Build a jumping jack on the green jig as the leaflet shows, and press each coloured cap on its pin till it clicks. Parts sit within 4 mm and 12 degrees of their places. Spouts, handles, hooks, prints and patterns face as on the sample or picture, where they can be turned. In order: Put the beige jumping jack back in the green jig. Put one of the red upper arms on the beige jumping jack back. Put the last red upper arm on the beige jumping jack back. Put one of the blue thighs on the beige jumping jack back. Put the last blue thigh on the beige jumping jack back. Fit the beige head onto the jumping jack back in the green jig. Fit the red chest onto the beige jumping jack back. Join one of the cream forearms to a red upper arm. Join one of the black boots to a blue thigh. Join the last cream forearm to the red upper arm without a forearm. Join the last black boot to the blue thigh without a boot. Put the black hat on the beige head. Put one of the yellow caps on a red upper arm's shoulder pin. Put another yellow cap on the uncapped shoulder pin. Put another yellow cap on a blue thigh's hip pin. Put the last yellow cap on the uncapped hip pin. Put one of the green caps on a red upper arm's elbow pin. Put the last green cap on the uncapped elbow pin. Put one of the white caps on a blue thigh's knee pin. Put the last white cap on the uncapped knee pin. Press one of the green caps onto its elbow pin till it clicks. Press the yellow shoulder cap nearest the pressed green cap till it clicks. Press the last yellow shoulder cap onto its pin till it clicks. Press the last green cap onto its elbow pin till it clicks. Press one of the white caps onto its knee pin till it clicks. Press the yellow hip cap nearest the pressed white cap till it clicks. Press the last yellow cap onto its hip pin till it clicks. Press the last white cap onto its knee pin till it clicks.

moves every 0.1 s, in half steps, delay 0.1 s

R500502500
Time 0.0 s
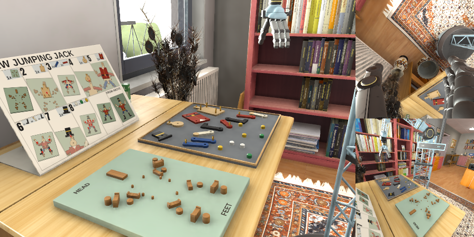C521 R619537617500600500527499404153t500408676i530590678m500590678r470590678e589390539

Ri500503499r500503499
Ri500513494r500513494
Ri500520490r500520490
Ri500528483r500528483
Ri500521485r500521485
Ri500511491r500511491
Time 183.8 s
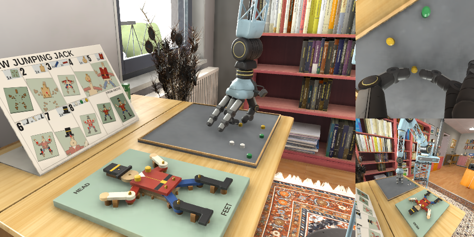C521 R560601503498600499416497446019t500478658i530624657m500520660r470625656e580419492

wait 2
Rt500504500m500497500
Rt500505500m500495500
Rt500505500
Rt500504500m500495500
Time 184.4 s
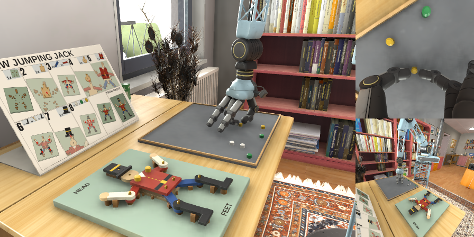C521 R560601503498600499416497446014t500480658i530624657m500518660r470625656e579420493

Rt500503500m500495500
Rt500503500m500495500
Rt500500499m500499499r500499501
Ri500496503m500498498r500495504
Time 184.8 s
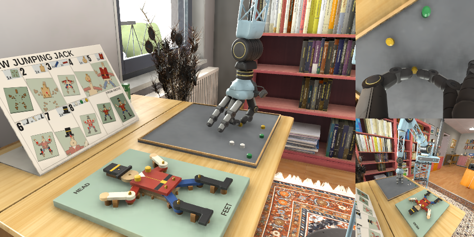C521 R560601503498600499416497446008t500483659i530624657m500514661r470625656e579420492

Ri500494505r500493506
Rt500502499i500493505m500497499r500493506
R500498500i500495504r500494504
R500486500
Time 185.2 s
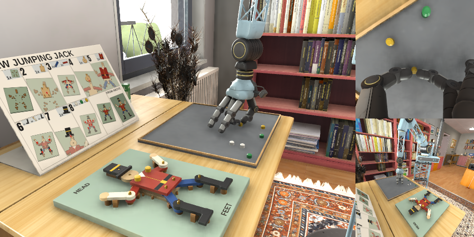C521 R560601503498600499416497446008t500482658i530619662m500514660r470619662e579420492

R501466498i500498502r500498502
R498442496
R485434477
R465442443
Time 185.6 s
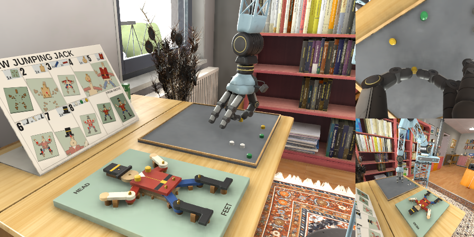C521 R559594503498600499416497446008t500483658i530616664m500514660r470616664e583414489

R448460411r500501499
R439474395e499472398
R437484392e497482412
R434490389i500499500r500499500e495488413
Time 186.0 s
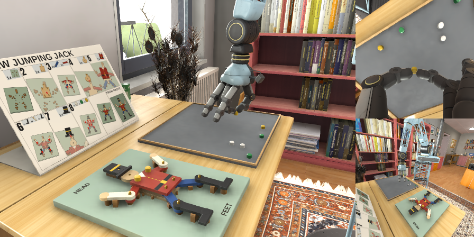C521 R550584487498600499416497446008t500483658i530615665m500514660r470616664e583407470

R430494384e494494405
R428494380e494498398
R428494380e497502394
R428494377499500502500
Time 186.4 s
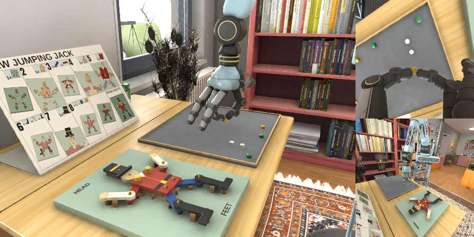C521 R536582464498600499416498446008t500483658i530614665m500514660r470615665e580408452

R428496377
R428496377
R428500380
R427500379
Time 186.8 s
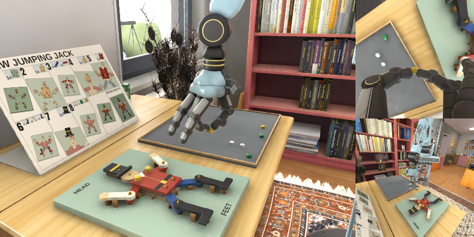C521 R521580440498600499415498447008t500483658i530614665m500514660r470615664e578412432

R428502380
R430504384
R436512390
R440522401e492544435
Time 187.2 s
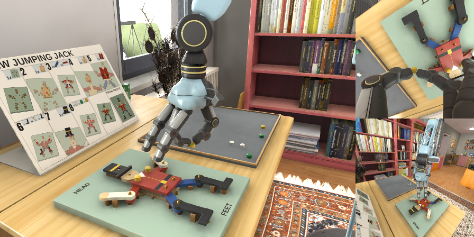C521 R506580415498600499415498447008t500483658i530614665m500514660r470615664e576419415

R452532419
R472542450
R488540479
R497524498
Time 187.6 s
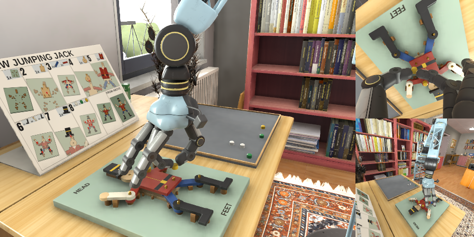C521 R497586398498600499415498447008t500483658i530614665m500514660r470615664e572430404

hold
R500502500
hold
hold
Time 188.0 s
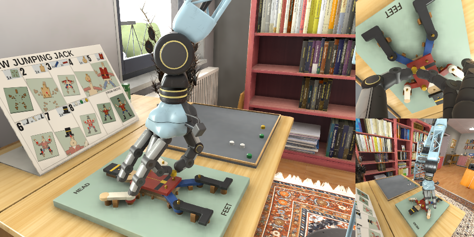C521 R496589398497600499416497447008t500483658i530614665m500514660r470615664e571432404

R502508501
R502514501
R500518500
R499514502
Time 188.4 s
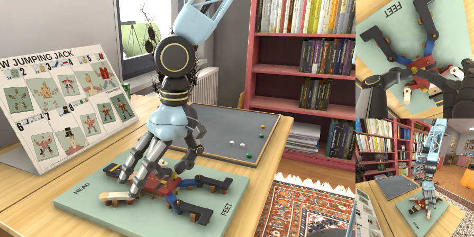C521 R496591398497600499416497447008t500483658i530614665m500514660r470615664e571433404

hold
hold
R500502500
hold
Rr500500501
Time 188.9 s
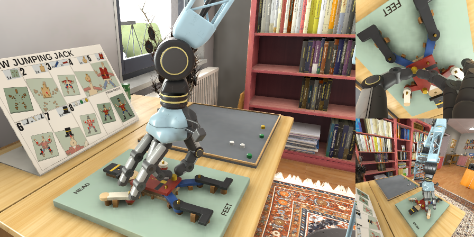C521 R496592398497600499416497447008t500483658i530614665m500514660r470615664e570434404

R500504500t500501500m500499500r500500501
Rt500499500m500501500r500499500
Rr500499500
Rt500498500m500502500
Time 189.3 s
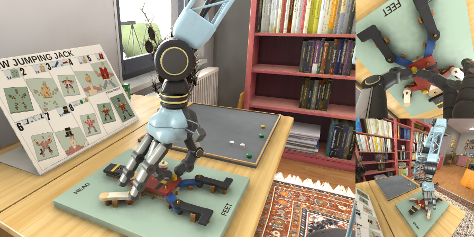C521 R496592398497600499416497447008t500483658i530614665m500514660r470614665e570434404

Rt500498500m500502500
Rt500496500m500504500
Ri500505497m500505500r500505496
R499500502i500508495r500507495
R505480506i500508494m500502500r500508494
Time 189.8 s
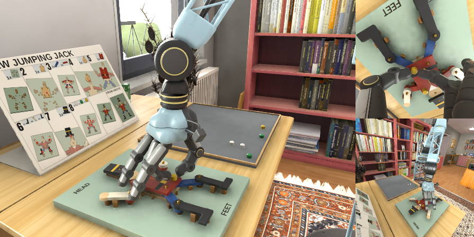C521 R496592398497600499416497447016t500479658i530616664m500518660r470616664e570434404

R513458516r500505496
R537450544i500503497r500503498
R561462576
R580478598i500504496
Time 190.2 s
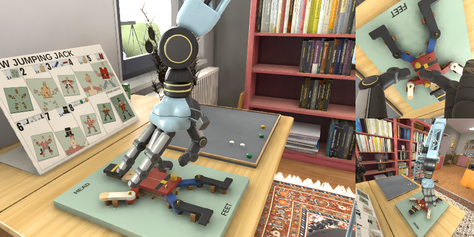C521 R499585402497600499416497446019t500478658i530622660m500520661r470624658e573427407

R588490607r500501499
R593498608
R593502611
R594504613i500505496e524454573
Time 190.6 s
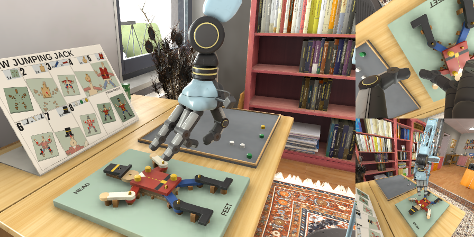C521 R517582422497600499416496446019t500478658i530622660m500520661r470623658e578415421

R594506613e523458578
R593508611i500503497
R593508611
R588510607i500499501
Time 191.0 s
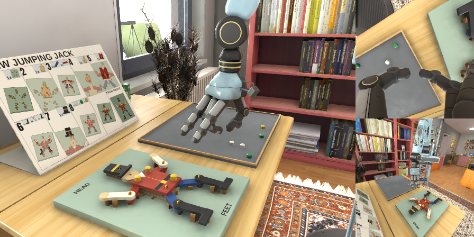C521 R536582445497600498416496446019t500478658i530625656m500520661r470624658e581408439

R585510602
R579510596
R577510592
R574510589
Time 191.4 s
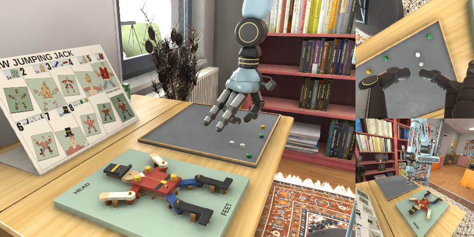C521 R553584466497600498416496446019t500478658i530625657m500520661r470624658e584404460

R573512587
R572516588
R570524584
R566532579
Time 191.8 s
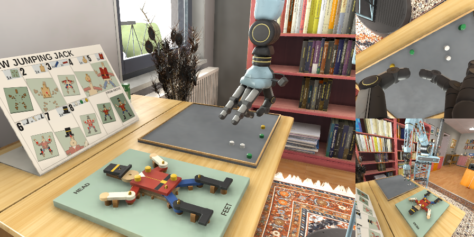C521 R569586484497600498416496446019t500478658i530624657m500520661r470624658e589404480

R549542559
R527546534
R511534513
R503516502
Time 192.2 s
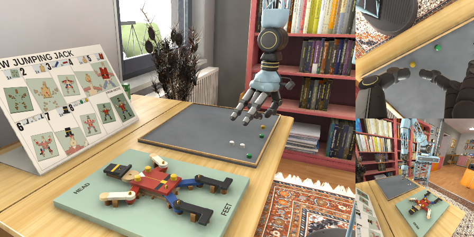C521 R579593496497600498416496446019t500478658i530624657m500520661r470624658e590411497

hold
hold
R498502499
hold
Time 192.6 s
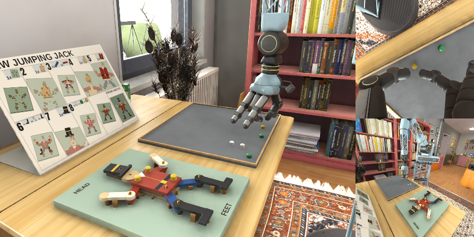C521 R579595496497600498416497446019t500478658i530624657m500520661r470624658e589412498

hold
R498502499
hold
hold
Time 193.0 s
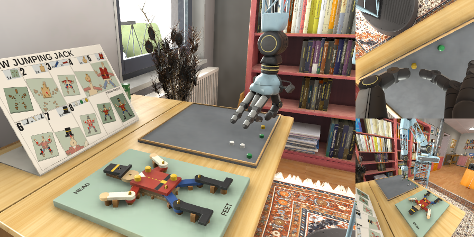C521 R579595496497600498416497446019t500478658i530624657m500520661r470624658e589412497

hold
R500516500
R500528500
R500534500
R500528500e497510510
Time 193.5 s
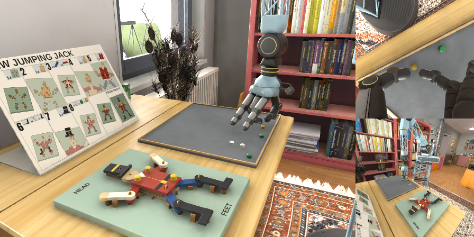C521 R579597496497600498416497446019t500478658i530624657m500520661r470624658e587415498

R501518498e504500505
Re508490499
hold
hold
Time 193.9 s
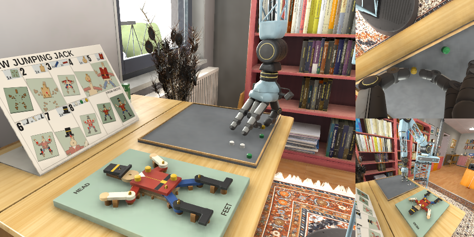C521 R579601496497600498416497446019t500478658i530624657m500520661r470624658e585418501

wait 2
Rt500504500m500496500r500501499
Rt500505500m500494500
Rt500505500
Rt500504500m500494500
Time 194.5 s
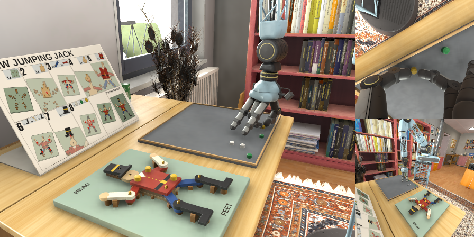C521 R579601496497600498416497446012t500481658i530624657m500516661r470623659e585418501

Rt500504500m500494500
Rt500499499m500499499
Rt500500498i500497502m500497497r500500499
Ri500496504r500499501
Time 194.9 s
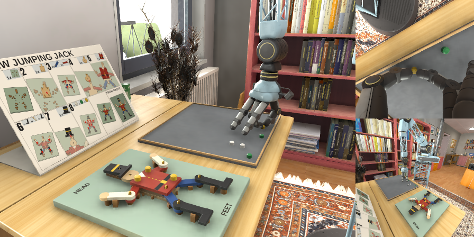C521 R579601496497600498416497446008t500482659i530624657m500513661r470623659e586418501

Rt500503499i500494505m500497499r500498501
Rt500503499i500494505
R500496500i500496503r500499500
R500486500i500497502r500496503
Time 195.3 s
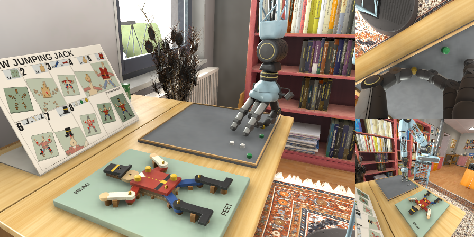C521 R579601496497600498416497446008t500482658i530618663m500513661r470619661e585418501

R498466499
R497442498
R483434478
R460442449
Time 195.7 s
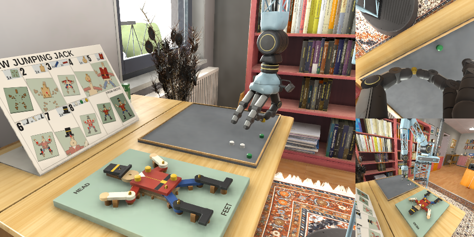C521 R578592496497600498416497446008t500482658i530615664m500513661r470615664e590411497

R436460420
R421474404i500499501m500496498r500499501e492468387
R418484398e489480399
R415488395e490486404
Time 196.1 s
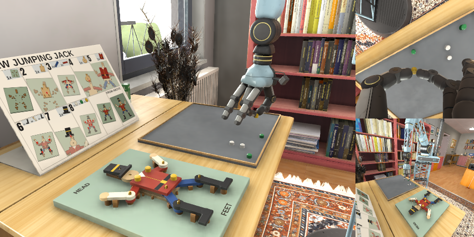C521 R566584480497600498416497447008t500482658i530615665m500513661r470615665e589403478

R411492390
R413494391
R411494390
R411494390
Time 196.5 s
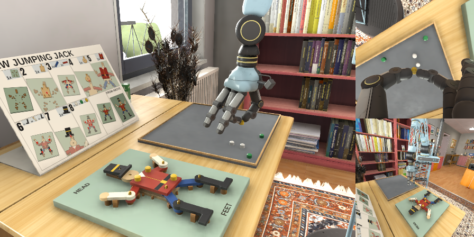C521 R548581458498600499416497446008t500482658i530614665m500513661r470614665e584404458

R410496389
R410498389
R410498389
R411500390
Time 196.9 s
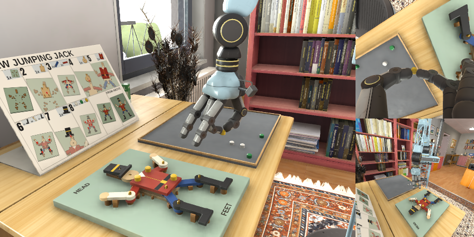C521 R529580435498600499416498447008t500482658i530614665m500513661r470614665e580408439

R410502389
R411504390
R413504391
R417506396
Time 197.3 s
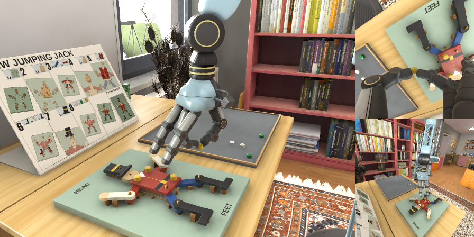C521 R511580413498600499415498447008t500482658i530614665m500513661r470614665e576416424

R422512403
R429522413
R442532429
R463540456
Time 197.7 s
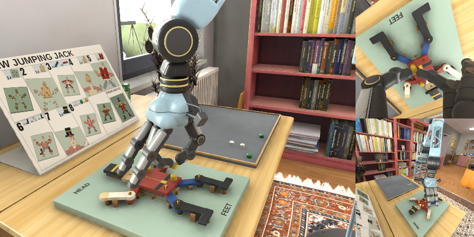C521 R495583394498600499415498447008t500482658i530614665m500513661r470614665e571427412

R482540480
R496524495
R500508500
hold
